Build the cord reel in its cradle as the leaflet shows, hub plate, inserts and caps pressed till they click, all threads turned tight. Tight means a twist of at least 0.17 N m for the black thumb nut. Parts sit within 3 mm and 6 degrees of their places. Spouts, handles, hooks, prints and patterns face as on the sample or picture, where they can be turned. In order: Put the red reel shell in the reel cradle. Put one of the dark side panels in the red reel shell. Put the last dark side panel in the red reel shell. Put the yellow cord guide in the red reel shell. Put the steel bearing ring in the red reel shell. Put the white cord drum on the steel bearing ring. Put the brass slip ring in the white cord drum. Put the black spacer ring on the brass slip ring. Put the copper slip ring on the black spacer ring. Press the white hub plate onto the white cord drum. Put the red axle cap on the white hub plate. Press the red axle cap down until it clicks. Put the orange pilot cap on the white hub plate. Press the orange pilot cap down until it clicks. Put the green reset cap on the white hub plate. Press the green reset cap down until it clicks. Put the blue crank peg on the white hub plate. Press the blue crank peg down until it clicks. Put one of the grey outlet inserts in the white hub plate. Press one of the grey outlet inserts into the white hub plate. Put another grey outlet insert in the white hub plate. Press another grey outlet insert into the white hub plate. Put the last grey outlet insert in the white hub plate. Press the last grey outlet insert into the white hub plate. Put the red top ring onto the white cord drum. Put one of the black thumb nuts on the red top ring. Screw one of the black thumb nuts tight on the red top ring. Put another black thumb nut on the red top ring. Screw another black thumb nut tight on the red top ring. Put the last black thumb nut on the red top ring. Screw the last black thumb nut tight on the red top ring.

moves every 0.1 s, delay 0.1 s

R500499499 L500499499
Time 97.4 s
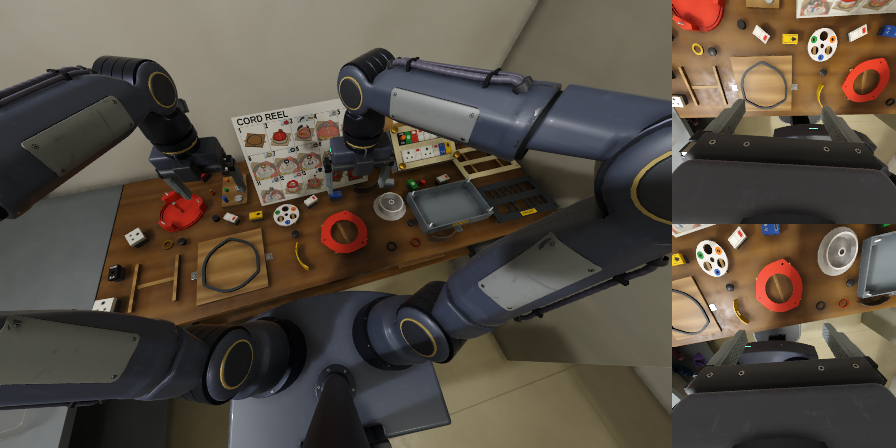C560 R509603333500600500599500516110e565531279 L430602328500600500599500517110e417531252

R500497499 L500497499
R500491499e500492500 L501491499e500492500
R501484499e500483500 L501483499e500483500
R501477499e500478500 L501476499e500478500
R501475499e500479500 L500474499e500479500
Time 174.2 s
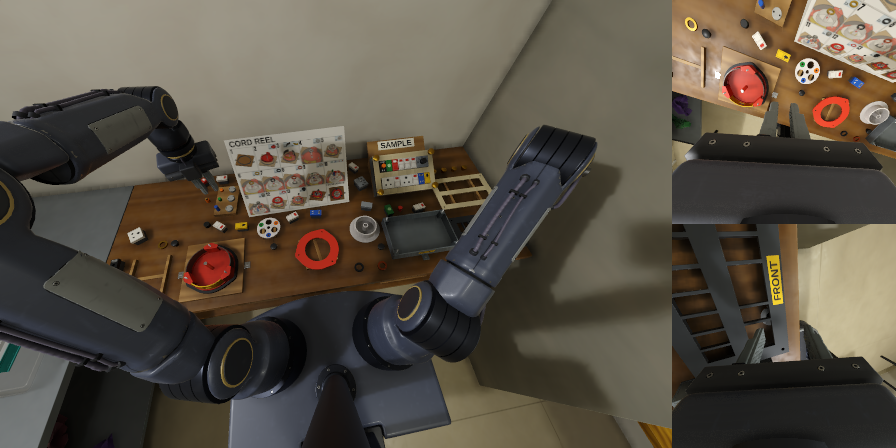C560 R630684332505594466515466407056e588569321 L413620344500600500591500542016e418535271

R499509499
R499511499
R499511499
R500511500
R500509499
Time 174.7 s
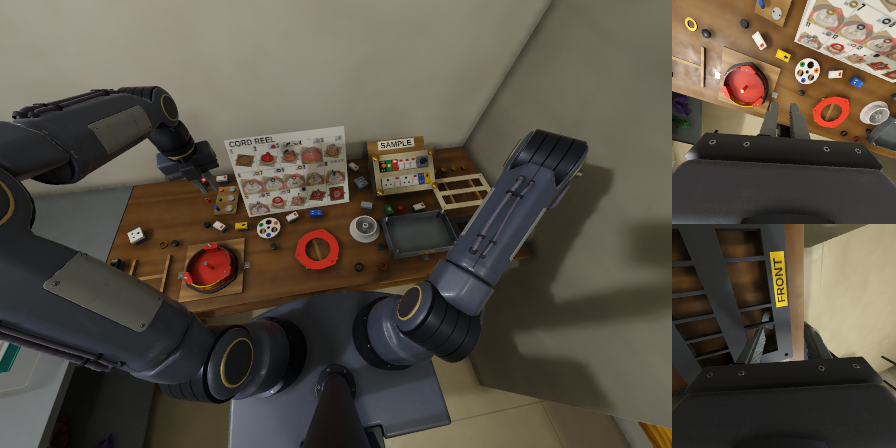C560 R630690332505594466515466407056e589572322 L413620344500600500591500542016e418535271

R500507498
R500504496
R500502495
R500500493
R501499492
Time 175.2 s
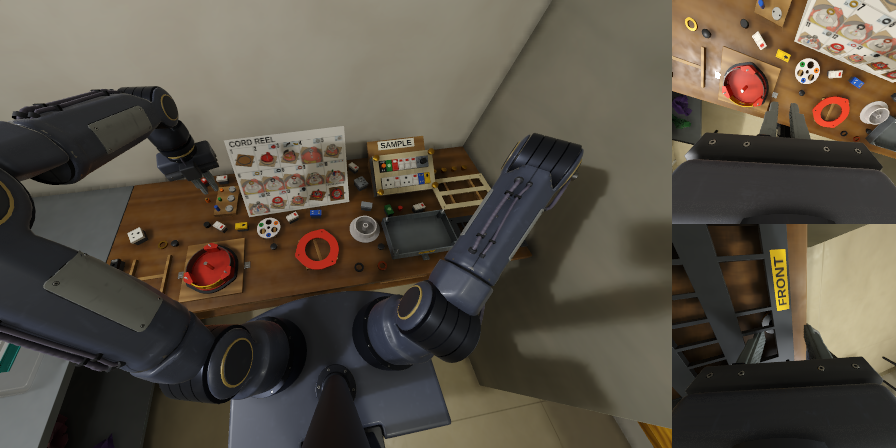C560 R630693331505594466515466407056e590575323 L413620344500600500591500542016e418535271

R501499492
R500499494
R500499495
hold
R500499498
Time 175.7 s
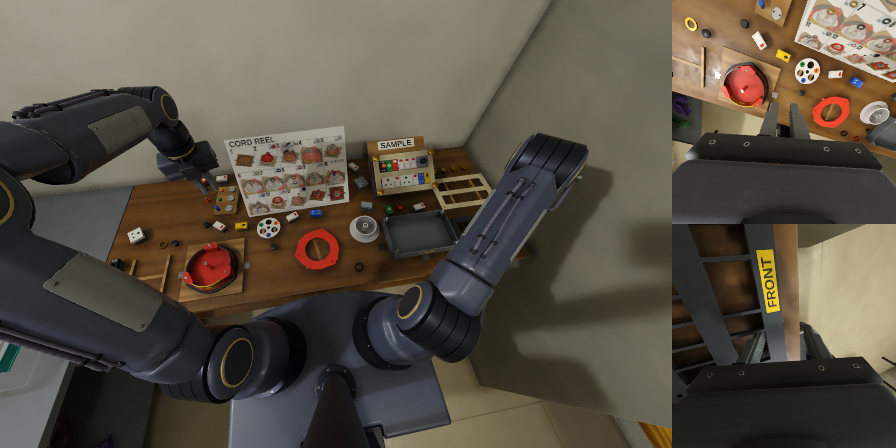C560 R631693328505594466515466407056e590574322 L413620344500600500591500542016e418535271

hold
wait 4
R499494501
R499488504
R498482506
R498480507500499500490
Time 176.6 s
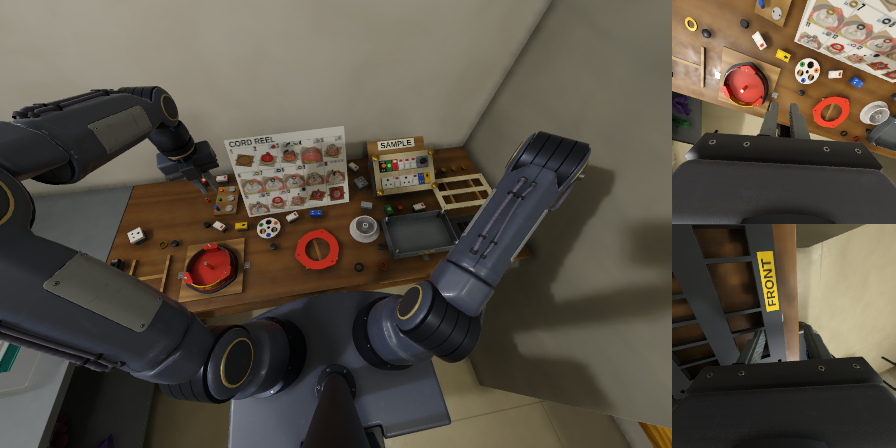C560 R631691329505594466515466407056e590572322 L413620344500600500591500542016e418535271

R499483505501498500500
R500489501501497499500
R501493499502493499500
R502497499502488499500
R502499499503485499500
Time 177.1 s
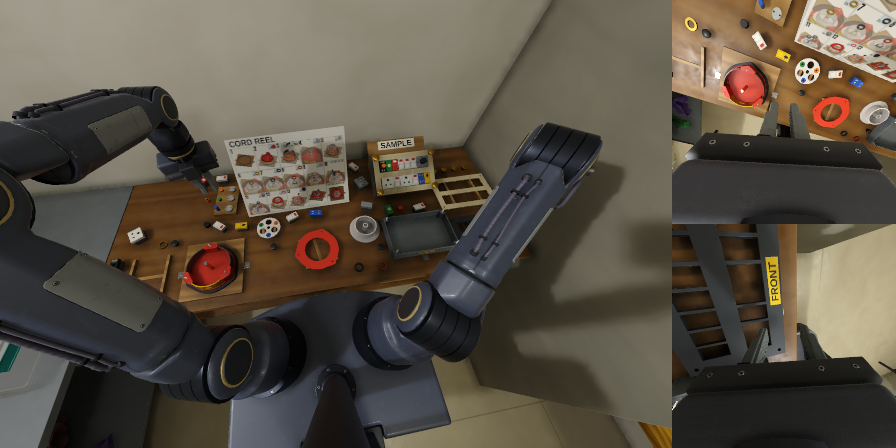C560 R631683331508595468521467408046e588566319 L413620344500600500591500542016e418535271

R502499498504483500500
R503499497505482500500
R503499496505482500500
R503500496505482500500
R503500497504482500500
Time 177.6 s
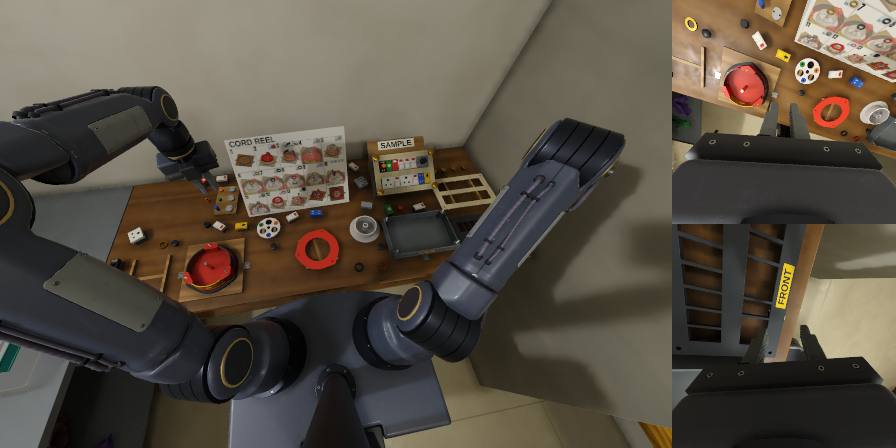C560 R632683330517596480549474417046e588562315 L413620344500600500591500542016e418535271

R502499497504482501500
R502499497504482501500
R502500496504482502500
R501500496504483502500
R502499496505482502500
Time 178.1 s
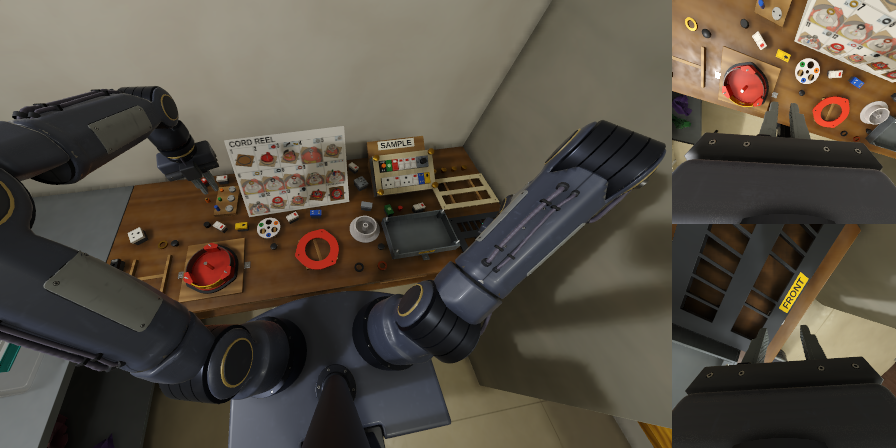C560 R634684329520598493575481436046e592558307 L413620344500600500591500542016e418535271

R501499497504482502500
R501499497504482502500
R501500496504482503500
R501500495503482503500
R501499496503483503500
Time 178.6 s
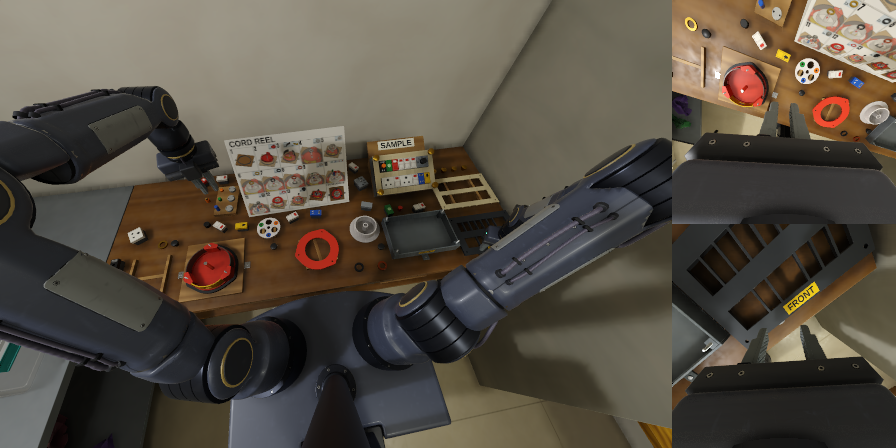C560 R635684328515599507593488464046e600557296 L413620345500600500591500542016e418535271

R500499497503482504500
R500500496503482504500
R499500496502482504500
R499500498502483503500
R499500498502485503500
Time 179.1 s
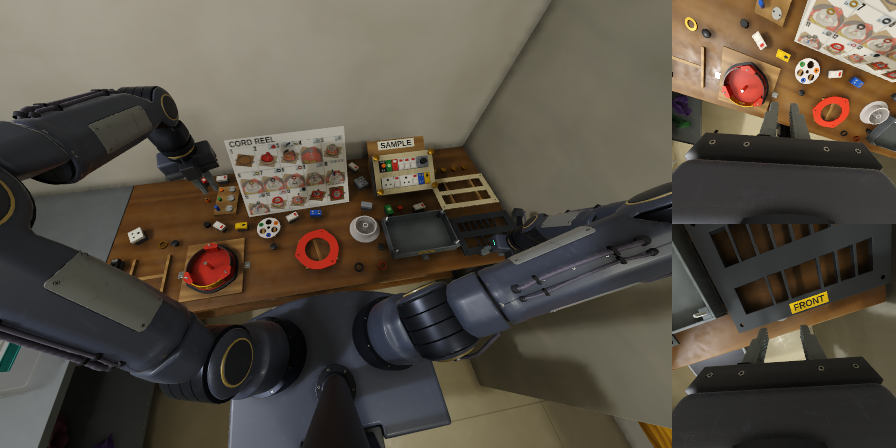C560 R635684326505599515600496497046e608560283 L413620345500600500591500542016e418535271

R499501498502487503500
R500505498501492502500
R500510498
R500511499500499500500
R500509501
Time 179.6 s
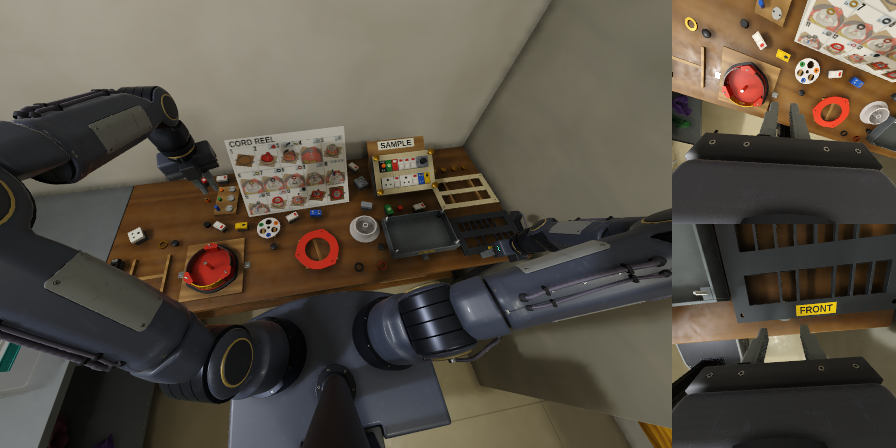C560 R635687326497598517599500516046e612564278 L413620345500600500591500542016e418535271

R499506501
R499503500
hold
hold
hold
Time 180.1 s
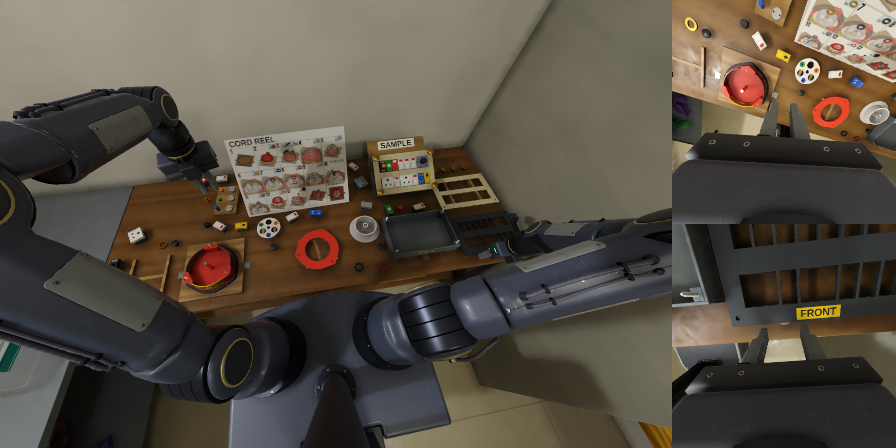C560 R635690326497598517599500516046e614567280 L413620345500600500591500542016e418535271

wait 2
R499503499
R500508500
R500510501
R500511501
R500508501
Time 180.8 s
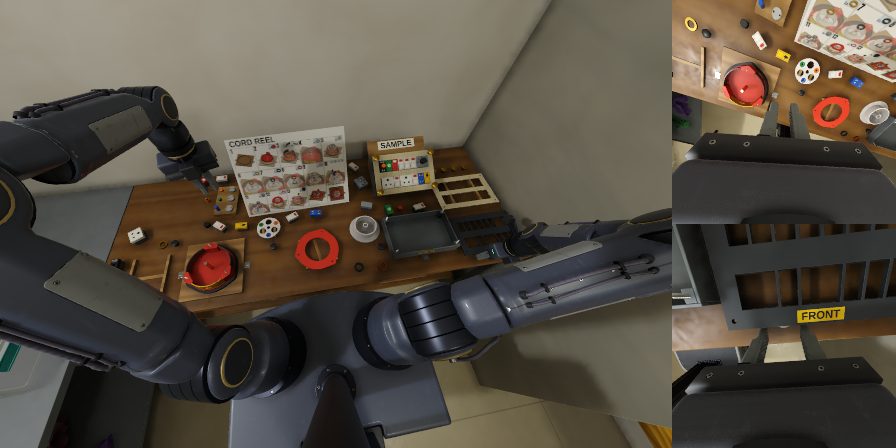C560 R635694327497598517599500516046e615569281 L413620345500600500591500542016e418535271

R499503502
hold
R499499500
hold
R499499499500500500479
hold
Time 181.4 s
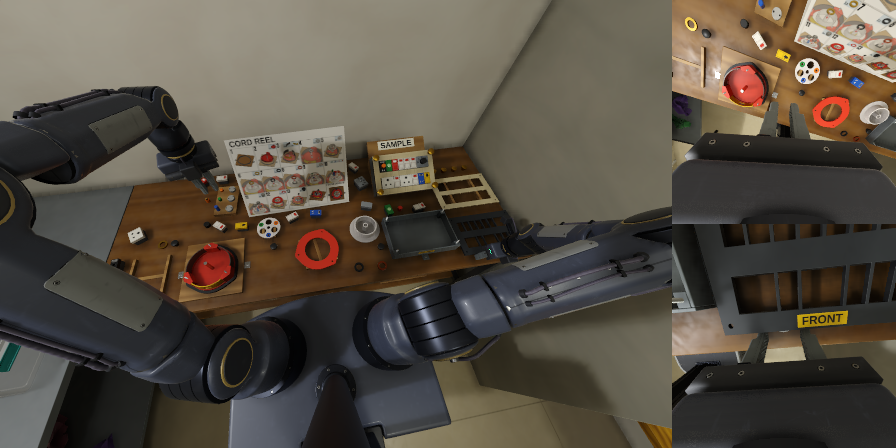C560 R635696328497598517599500516046e616571282 L413620345500600500591500542016e418535271

hold
R500499499
hold
hold
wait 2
R500499497
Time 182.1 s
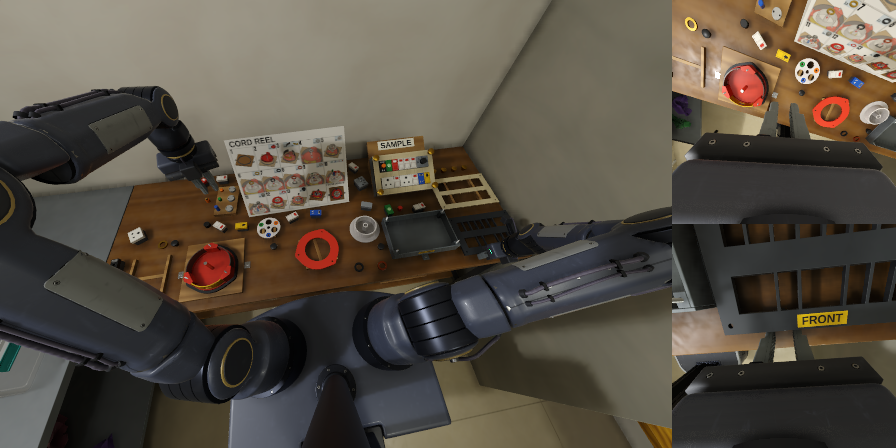C560 R635696327497598517599500516025e616571282 L413620345500600500591500542016e418535271

R500499494
R500499493
R500499493
R501499492
R501499492
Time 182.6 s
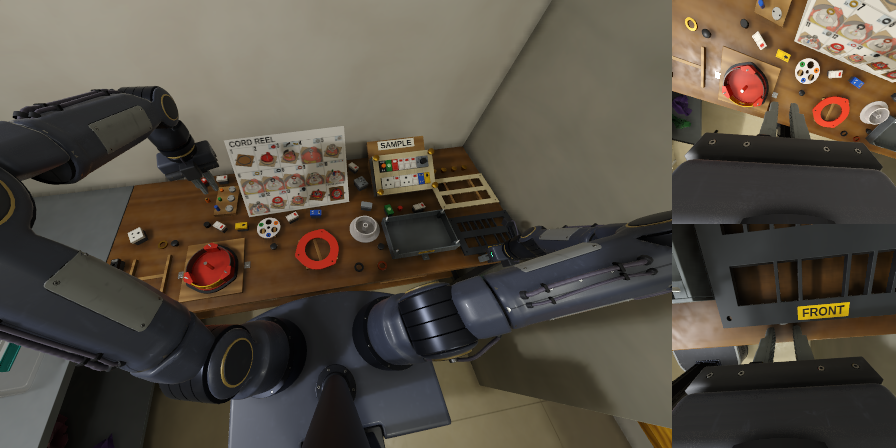C560 R635696325497598517599500516025e616571280 L413620345500600500591500542016e418535271

R501498492
R500498493
R500499493
R500499494
R500499496
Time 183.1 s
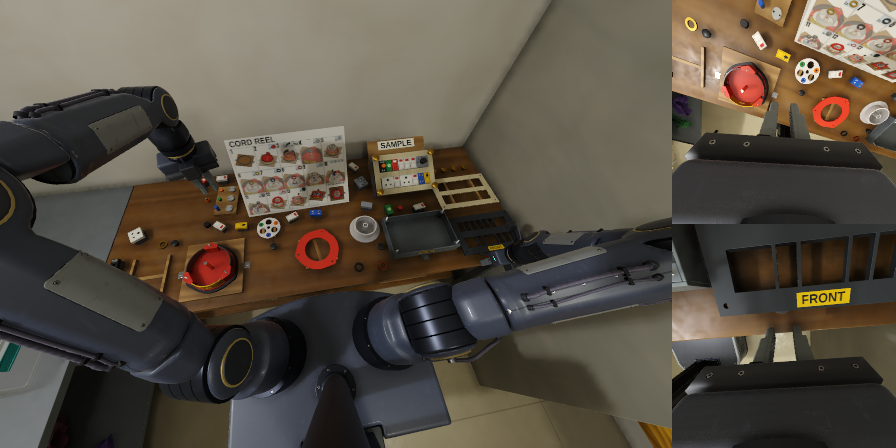C560 R636696321497598517599500516025e616570278 L413620345500600500591500542016e418535271

hold
hold
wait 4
R501498500498500500500
R502497501495500500500e499501507
R503496504492500501500e497501515
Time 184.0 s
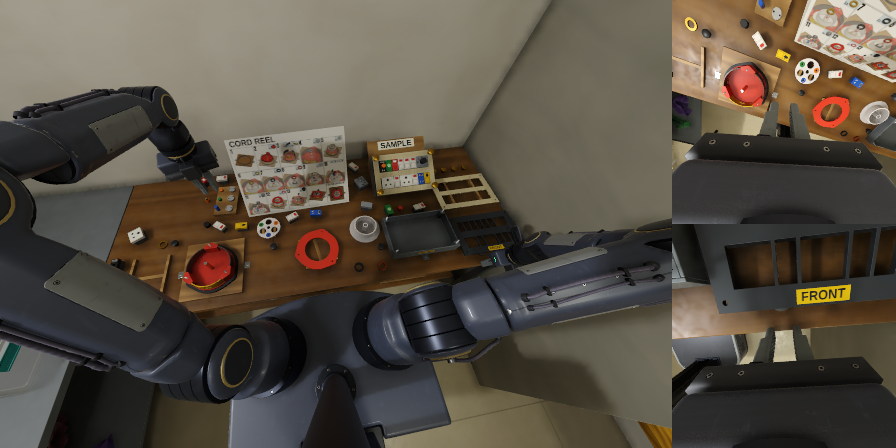C560 R636696321497599516599500516025e616570278 L413620345500600500591500542016e418535271

R505496505489500501500
R504495506489499501500
R503496505492500501500
R501497507496500500500
R499498509498500500500
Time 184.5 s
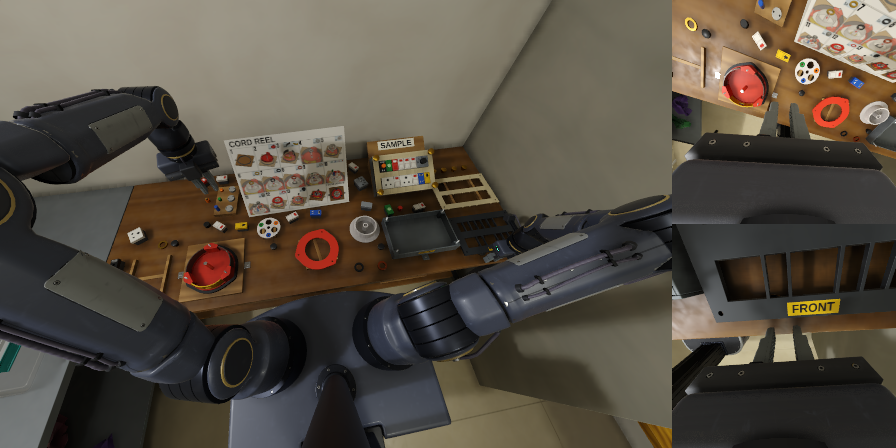C560 R639694324495600499599505516025e614571287 L413620345500600500591500542016e418535271

R498500508
R498503505
R499504501
R499503500
R499501499
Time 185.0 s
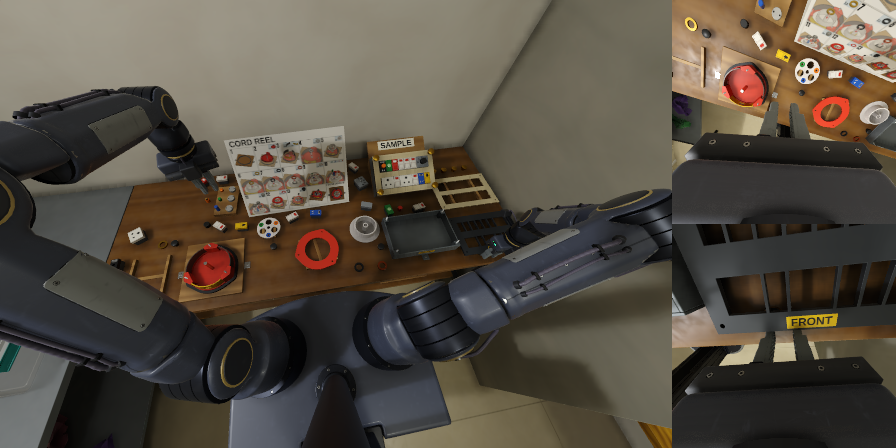C560 R638695327495600497599505516025e614573291 L413620345500600500591500542016e418535271

hold
R500501497
R500501495
R500501492
R500501491
R500501491
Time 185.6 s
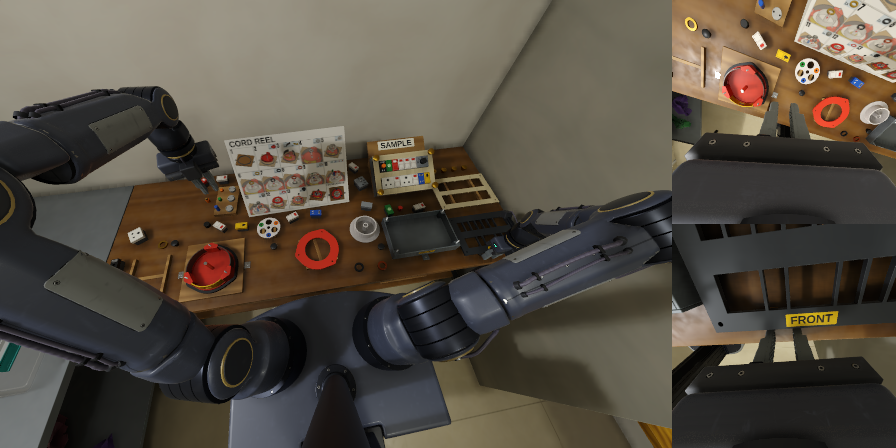C560 R639695326495600498599505516025e614573290 L413620345500600500591500542016e418535271

R501501491
R501501491
R501501491
R500501492
R500501493
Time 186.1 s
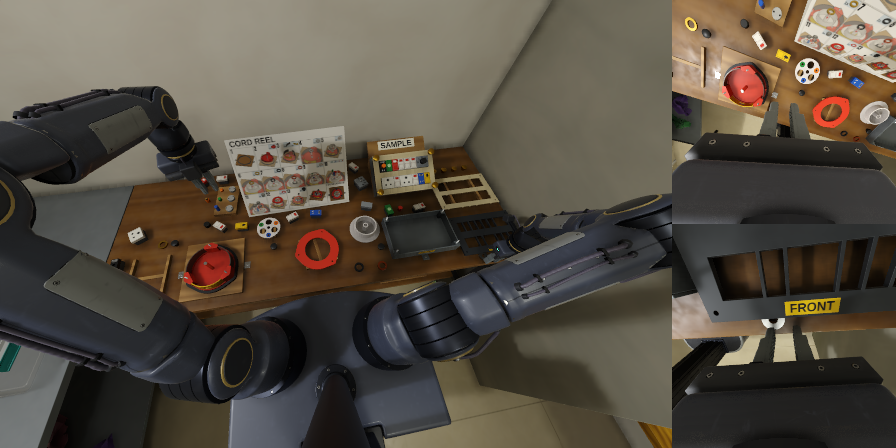C560 R639695323495600498599505516025e615573288 L413620345500600500591500542016e418535271

R500501495
R500501496
hold
hold
hold
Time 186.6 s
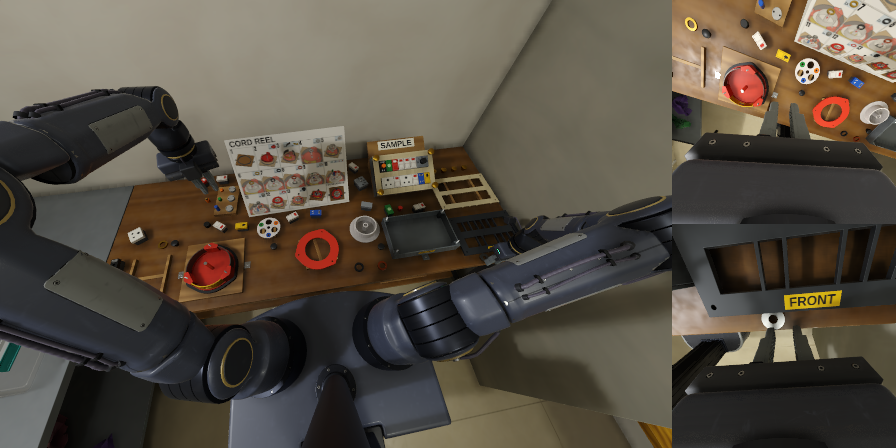C560 R640695321495600498599505516025e615572287 L413620345500600500591500542016e418535271

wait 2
R499498498500500500521
R498495499
R496495502501500498500
R494497505
R493498507501500498500
